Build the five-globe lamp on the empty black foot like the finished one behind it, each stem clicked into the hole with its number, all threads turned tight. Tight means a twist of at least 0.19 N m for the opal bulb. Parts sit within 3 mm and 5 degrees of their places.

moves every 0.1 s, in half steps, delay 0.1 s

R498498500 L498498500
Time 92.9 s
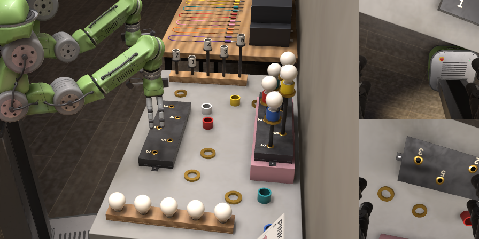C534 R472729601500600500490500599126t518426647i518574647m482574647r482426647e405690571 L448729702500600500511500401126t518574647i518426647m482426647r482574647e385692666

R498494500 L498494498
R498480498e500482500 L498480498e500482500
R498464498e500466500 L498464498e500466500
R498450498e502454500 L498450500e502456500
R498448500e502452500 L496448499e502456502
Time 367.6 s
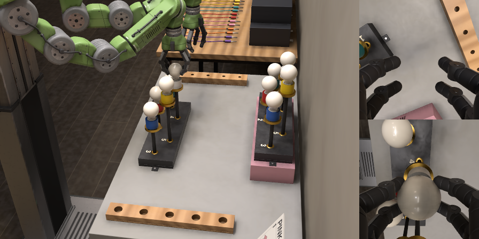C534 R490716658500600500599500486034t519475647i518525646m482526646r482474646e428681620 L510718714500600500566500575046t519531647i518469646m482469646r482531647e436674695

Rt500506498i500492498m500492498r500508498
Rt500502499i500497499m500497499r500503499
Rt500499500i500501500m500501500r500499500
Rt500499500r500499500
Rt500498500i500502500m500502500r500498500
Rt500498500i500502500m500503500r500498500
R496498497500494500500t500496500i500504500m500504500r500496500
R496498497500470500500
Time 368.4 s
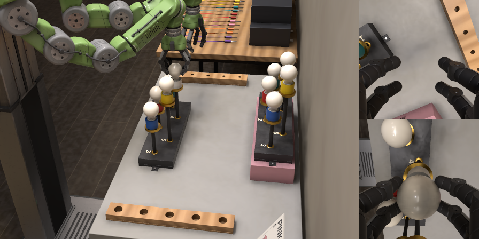C534 R490716658500600500599500486040t519472647i518528646m482529647r482471646e428681620 L509718714500600500566500575046t519531647i518469646m482469646r482531647e436674695

R496498497500442500500t500497500i500502500m500501500r500499500
R496498497500416500500i500501500
R496498497500398500500
R496498497500390500500t499500500
R496498497500388500500i500501500
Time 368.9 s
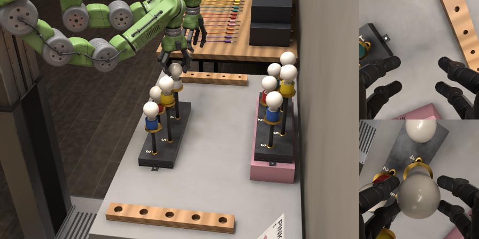C534 R490716658500600500590500544046t519468647i518531646m482531647r482468646e427679620 L509718714500600500566500575046t519531647i518469646m482469646r482531647e436674695

R496498497500386500500
R496500497500388500500
R498498500500390500500
R498498500500398500500
R496498497500416500500
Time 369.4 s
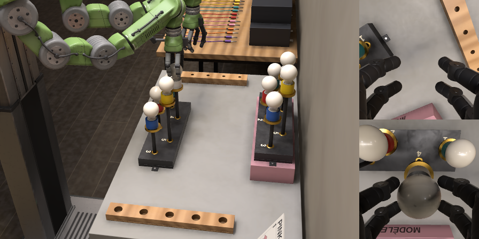C534 R490716658500600500506500600047t518468647i518531646m482531647r482469646e427676620 L509718714500600500566500575046t519531647i518469646m482469646r482531647e436674695

R496498497500440500500
R496498497500468500500
hold
hold
Rt500503500i500498500m500497500r500502500
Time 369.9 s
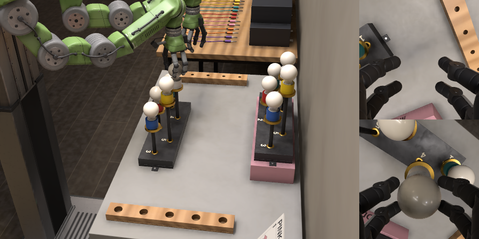C534 R490716657500600500459500591047t518468647i518531646m482531647r482469646e426675619 L509718714500600500566500575046t519531647i518469646m482469646r482531647e436674695

Rt500505500i500496500m500495500r500504500
Rt500505500
Rt500506500i500496500m500495500r500504500
Rt500502499i500498500m500498499r500501500
R498498498500504498500t500505498i500493499m500493498r500506499
R498498498500524498500t500509497i500488497m500487496r500511497
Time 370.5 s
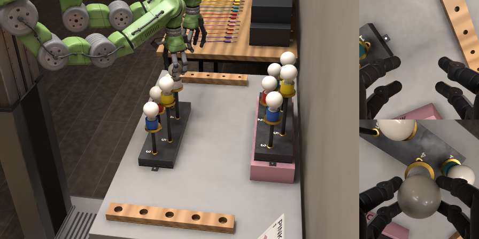C534 R490716657500600500460500592041t518472647i518529647m482528647r482471646e426675619 L509718714500600500566500575046t519531647i518469646m482469646r482531647e436674695

R496498499500550500500t500510497i500486496m500486496r500513496e502492500 Le504502501
R498498500500576500500r500512497
R498496498500590500500m500487497
R496496497500596500500i500488497
R496496497500600500500
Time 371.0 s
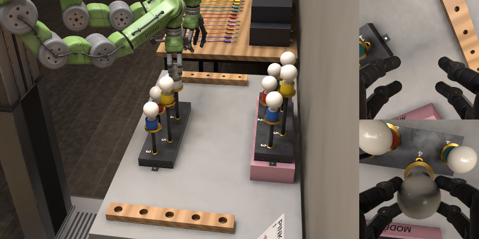C534 R490716657500600500511500599039t518473646i518527646m482527646r482473646e426675619 L509718714500600500566500575046t519531647i518469646m482469646r482531647e436674695

R496496499500600498500
R496496497500598498500
R496496497500594500500
R498496500500586500500
R498496500500568500500
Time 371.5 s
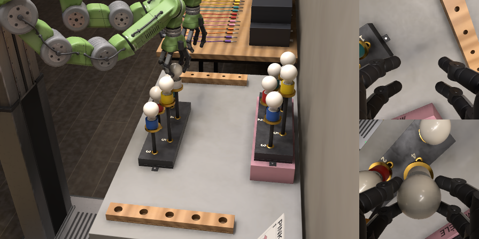C534 R490717657500600500585500552039t518473646i518527646m482527646r482473646e427678620 L509718714500600500566500575046t519531647i518469646m482469646r482531647e436674695

R496496499500548500500
R496496499500532498500
R498496500500522498500
R498496500500514500500
hold
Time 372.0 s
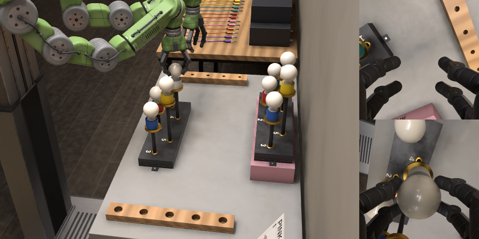C534 R490717657500600500599500513038t518472646i518527646m482527646r482473646e427679620 L509718714500600500566500575046t519531647i518469646m482469646r482531647e436674695

hold
R496496497502520500500
R496496497502536500500
R498496498500534500500
R496496497500524500500
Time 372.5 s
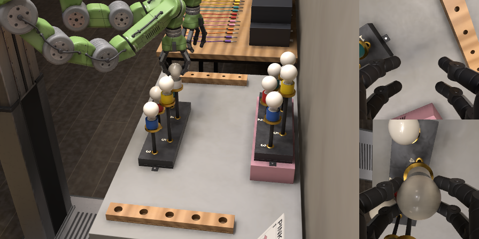C534 R490717658500600500600500498036t518474646i518525646m482526646r482474646e427680620 L510718714500600500566500575046t519531647i518469646m482469646r482531647e437674696

R496494497500514498500i500492498
hold
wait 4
R498492498
hold
hold
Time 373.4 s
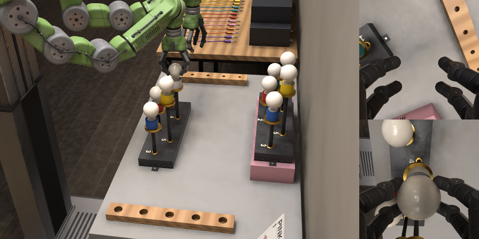C534 R490717657500600500599500488035t518474646i518525646m482525646r482474646e427680620 L510718714500600500566500575046t519531647i518469646m482469646r482531647e436674696

R498490498500504500500t500505499i500495499m500494499r500506499
Rt500501500i500499500m500499500r500501500
R498492498t500499500i500501500m500501500r500499500
R496490497t500499500i500502500m500502500r500499500
R496476497t500499499m500503499r500499499
R496460499500500500500t500499499i500502499r500499499
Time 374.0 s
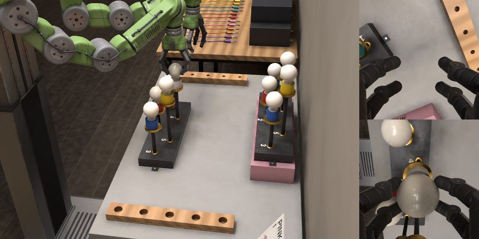C534 R490715657500600500599500486041t518471647i518527646m482527647r482471647e428680620 L509718714500600500566500575046t519531647i518469646m482469646r482531647e436674695

R496446497500496500500t500493500i500508500m500509500r500492500
R496436497500490500500t500492500i500510500m500510500r500491500
R496420497500476502500m500508501
R496406499500464500500t500497500r500496500
R496404499500458500500
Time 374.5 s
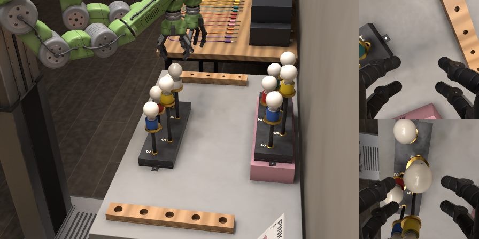C534 R490698657500600500600500499057t518463646i518536646m482537646r482463646e428666620 L509718714500600500566500575046t519531647i518469646m482469646r482531647e437674696

R496414497500462500500
R496432497500472500500i500501501
R496454497500484500500
R496474497500492500500
hold
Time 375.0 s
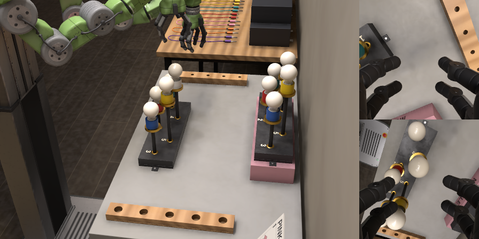C534 R490680657500600500597500525060t518463646i518538647m482538647r482462646e428646620 L509718714500600500566500575046t519531647i518469646m482469646r482531647e437674696

hold
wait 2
R496500499
R496502499
hold
R496500497
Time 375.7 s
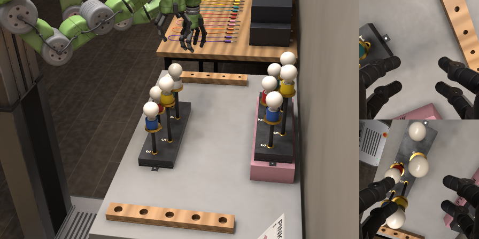C534 R490680657500600500597500526060t518463646i518538647m482538647r482462646e428645620 L509718714500600500566500575046t519531647i518469646m482469646r482531647e436674695

hold
hold
hold
hold
hold
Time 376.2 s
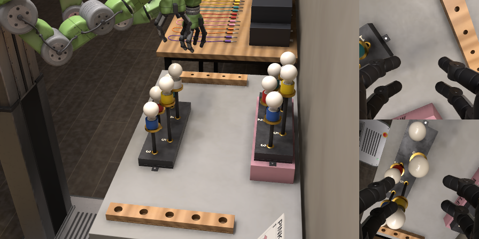C534 R490680657500600500597500526060t518463646i518538647m482538647r482462646e428646620 L509718714500600500566500575046t519531647i518469646m482469646r482531647e436674695

hold
hold
hold
hold
hold
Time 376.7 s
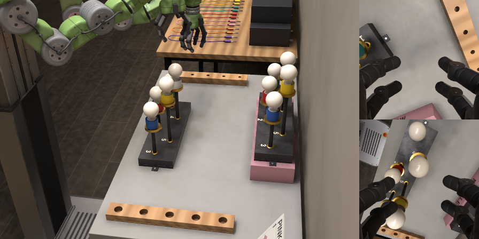C534 R490680657500600500597500526060t518463646i518538647m482538647r482462646e428646620 L509718714500600500566500575046t519531647i518469646m482469646r482531647e436674695

done
